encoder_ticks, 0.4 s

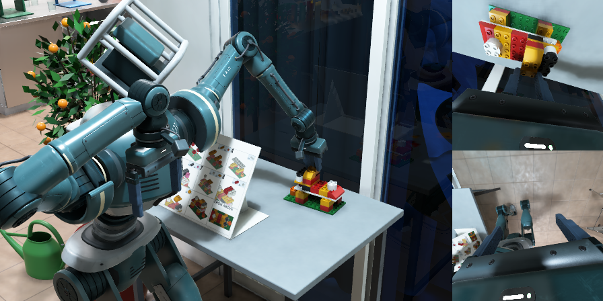R joints 130 54 -84 123 -48 107 -104, 279 -198 436, 0 0 -100, 1 -100 0, 110. L joints 10 120 -64 104 83 -34 -84, 215 672 130, 4 38 -93, -100 7 -1, 30. Torso joints 378. Base. Camera 963 -961 988, -51 76 -41, 83 55 -3
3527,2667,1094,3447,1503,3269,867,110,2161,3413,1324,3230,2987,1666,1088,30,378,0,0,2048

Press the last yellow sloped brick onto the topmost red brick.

3527,2667,1094,3447,1503,3269,867,110,2156,3400,1321,3226,2968,1671,1106,0,378,0,0,2048
